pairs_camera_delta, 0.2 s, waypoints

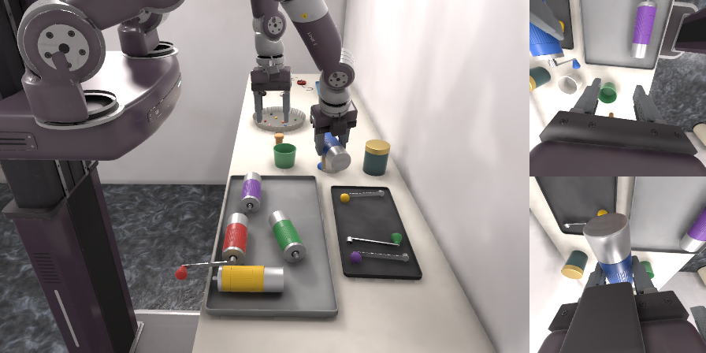R 161 -74 952, 6 64 77, -98 20 -8, 47. L 21 -154 1000, 5 89 46, -99 -2 14, 58. Base. Camera 576, -1 -86 -51

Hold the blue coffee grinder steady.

R: position x=-3 y=+11 z=+5 rotation rx=-0.3 ry=+0.0 rz=-0.2 grip=-10 | L: position x=-9 y=+3 z=+18 rotation rx=+1.6 ry=+11.3 rz=+6.5 | base forward=+0 left=+0 turn_left=+0.0
